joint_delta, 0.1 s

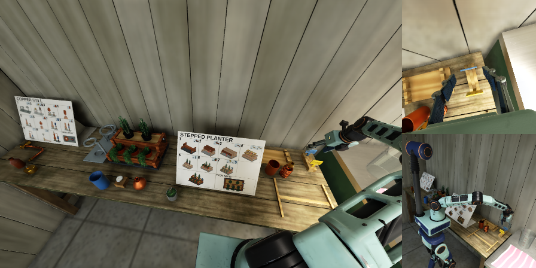R joints 62 67 42 64 -31 44 -28, 610 -427 126, 38 1 -93, 1 -100 -1, 78. Torso joints 420. Base. Camera 1 147 759, 70 11 -71, 15 -99 0

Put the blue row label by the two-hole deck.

R497503496500498489503500 B500500500
